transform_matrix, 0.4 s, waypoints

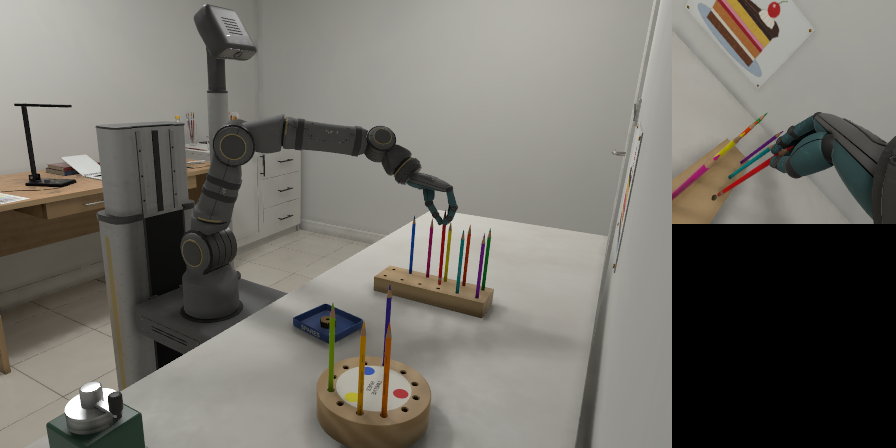R 539 237 978, 27 3 -96, 96 10 27, 0, tips 13 33 104, 20 46 105, 5 45 105. Base. Camera 891 -728 1252, -52 80 -28, 83 55 3
matrix: -0.105 0.957 0.270 0.539 0.994 0.101 0.028 0.237 0.000 0.271 -0.963 0.978; gripper: 0.000; thumb: 0.013 0.033 0.104; index: 0.020 0.046 0.105; middle: 0.005 0.045 0.105
base: 0.000 0.000 0.000

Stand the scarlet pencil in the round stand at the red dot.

matrix: 0.135 0.856 0.499 0.584 0.991 -0.119 -0.064 0.087 0.005 0.503 -0.864 1.009; thumb: 0.013 0.037 0.103; index: 0.019 0.044 0.104; middle: 0.005 0.044 0.104
